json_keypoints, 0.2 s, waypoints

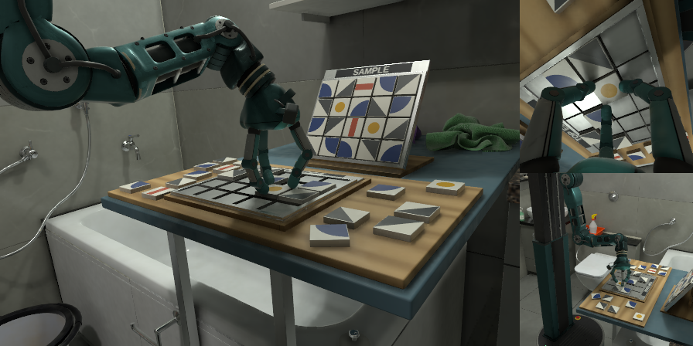R 442 -32 49, 2 0 -100, -61 79 -2, 43, tips 0 -28 152, 26 15 152, -27 15 153. Base. Camera 43 -473 211, 62 75 -24, 75 -65 -8
{"arm": {"points": [439.1, -32.3, 168.6, 461.3, -57.4, 49.1, 422.8, -7.5, 48.1], "thumb": [0.0, -28.3, 152.5], "index": [26.4, 15.2, 151.9], "middle": [-26.6, 15.3, 153.0]}, "base": [0.0, 0.0, 0.000]}

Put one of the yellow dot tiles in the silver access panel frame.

{"arm": {"points": [439.4, -32.6, 167.0, 460.7, -56.8, 47.3, 423.0, -8.0, 46.6], "thumb": [0.0, -30.8, 151.9], "index": [27.4, 15.8, 151.4], "middle": [-26.1, 14.8, 151.5]}}
